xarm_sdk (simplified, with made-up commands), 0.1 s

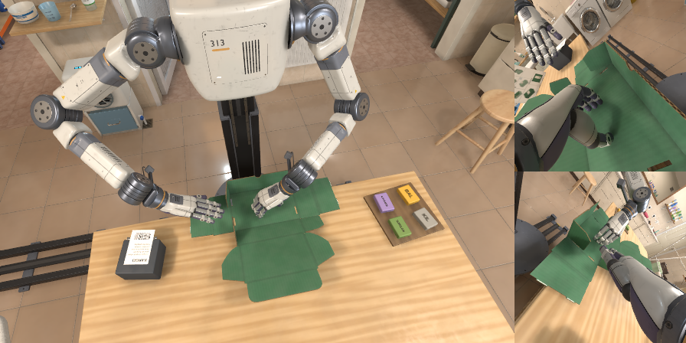R 354 -231 898, 19 2 -98, 0 100 2, 31, tips 56 104 74, 27 145 95, 4 154 102, -18 147 96, -40 123 86. L 321 39 817, 1 0 -100, 0 100 0, 62, tips 15 -9 124, 21 -86 125, 4 -85 125, -12 -86 122, -28 -88 109. Base. Camera 804 -64 1762, -56 8 -82, 19 98 -4
right.set_servo_cartesian([354.4, -231.1, 897.5, 179.0, 11.0, 179.6])
right.set_gripper_position(271)
right.move_thumb(55.6, 103.9, 74.4)
right.move_index(27.2, 145.0, 95.4)
right.move_middle(4.3, 154.1, 101.7)
right.move_ring(-17.9, 146.6, 95.9)
right.move_little(-40.3, 122.6, 85.6)
left.set_servo_cartesian([320.6, 38.9, 817.0, -179.8, 0.6, 179.8])
left.set_gripper_position(546)
left.move_thumb(14.5, -8.7, 124.2)
left.move_index(21.3, -85.7, 125.0)
left.move_middle(4.2, -85.0, 125.0)
left.move_ring(-12.4, -85.9, 121.8)
left.move_little(-27.6, -88.0, 109.2)
base.move(0.0, 0.0, 0.0)

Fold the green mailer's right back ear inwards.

right.set_servo_cartesian([327.2, -195.4, 926.2, 179.4, 2.3, 178.1])
right.set_gripper_position(272)
right.move_thumb(55.8, 103.9, 74.4)
right.move_index(27.1, 145.3, 95.3)
right.move_middle(4.3, 155.5, 99.4)
right.move_ring(-17.9, 146.8, 95.9)
right.move_little(-40.4, 122.6, 85.6)
left.set_servo_cartesian([319.2, 41.4, 806.9, -179.9, 0.0, 179.7])
left.set_gripper_position(534)
left.move_thumb(14.6, -12.1, 124.2)
left.move_index(21.3, -85.9, 125.0)
left.move_middle(3.2, -89.0, 127.0)
left.move_ring(-12.4, -86.0, 121.8)
left.move_little(-27.6, -88.1, 109.1)
